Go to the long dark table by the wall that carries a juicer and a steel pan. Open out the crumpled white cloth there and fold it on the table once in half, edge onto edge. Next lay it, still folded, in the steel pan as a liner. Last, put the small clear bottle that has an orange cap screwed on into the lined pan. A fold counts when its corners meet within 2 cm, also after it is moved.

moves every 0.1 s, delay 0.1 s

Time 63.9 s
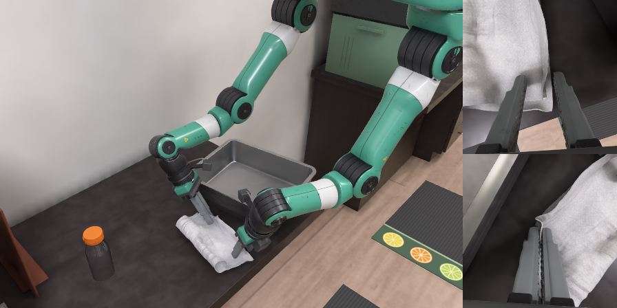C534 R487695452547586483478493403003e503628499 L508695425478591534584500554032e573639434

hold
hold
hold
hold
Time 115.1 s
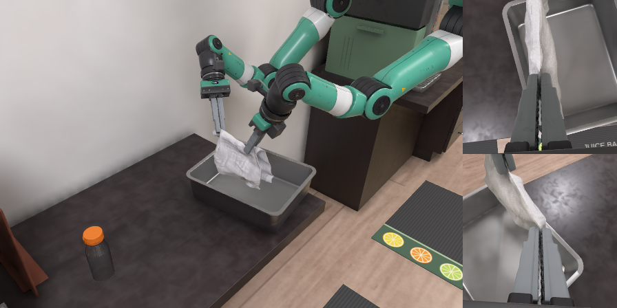C534 R493641484515567427402500480002e530631549 L511642462468589532571500571003e582606466

hold
hold
hold
B504500500
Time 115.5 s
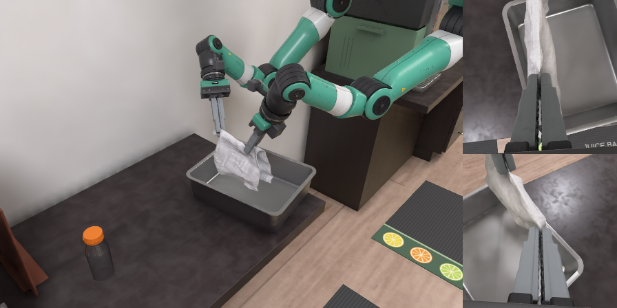C534 R493642484515567427402500480002e530631549 L511642462468589532571500571003e582606466

B513501500
B527502500
B541503500
B553504500
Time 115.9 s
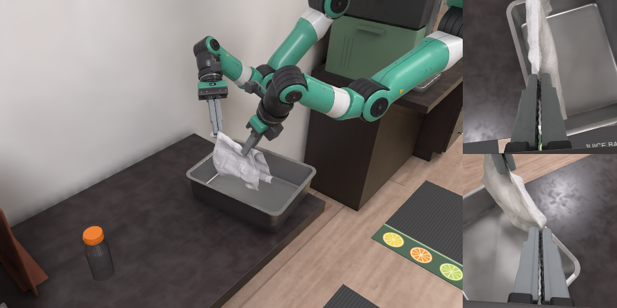C534 R489642479515567427402500480002e524631542 L507642458468589532571500571003e576606459

B561505500
B565505500
B565505500
B561504500
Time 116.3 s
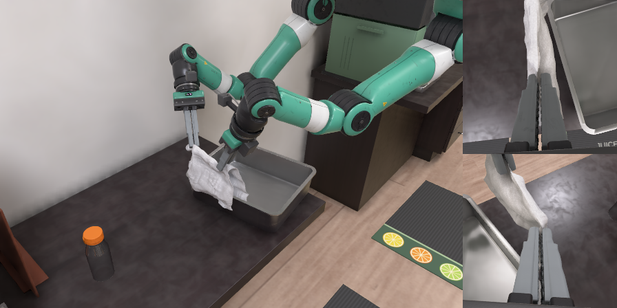C534 R472642460514567427402500480002e507631523 L490642439467589532571500571003e559606440

B554504500
B544503500
B529502500
hold
